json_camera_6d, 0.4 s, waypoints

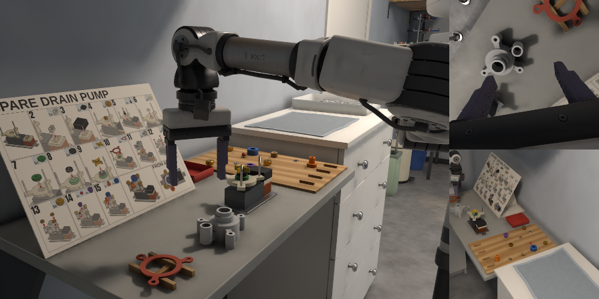R -48 46 713, -1 97 26, -92 9 -37, 80. Base. Camera 363, 1 -97 -26
{"arm": {"position": [-0.048, 0.046, 0.713], "rotation": [0.381, 0.239, -0.893, -0.925, 0.092, -0.370], "gripper": 0.080}, "base": [0.000, 0.000, 0.000]}

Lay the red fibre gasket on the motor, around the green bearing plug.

{"arm": {"position": [-0.086, 0.098, 0.648], "rotation": [0.750, 0.175, -0.637, -0.661, 0.185, -0.727], "gripper": 0.080}, "base": [0.000, 0.000, 0.000]}
